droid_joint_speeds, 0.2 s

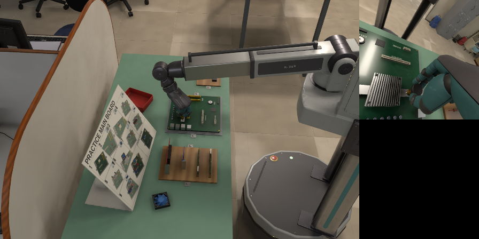R joints -25 83 251 18 -112 -146, 606 306 78, 6 -1 -100, -99 11 -6, 17, tips 15 29 122, 24 61 123, 6 62 122, -8 28 64, -17 31 56. Torso joints 688. Base. Camera 96 1384 1228, 31 -63 -71, -90 -44 0

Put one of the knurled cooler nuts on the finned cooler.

[-0.01, -0.03, 0.006, -0.03, 0.00, -0.03, 0.98, 0.000, 0.000, 0.000, 0.000, 0.000, 0.000, 0.000, 0.000, 0.000, 0.000, 0.000, 0.000, 0.000, 0.000, 0.000, 0.000, 0.000, 0.000, 0.00]
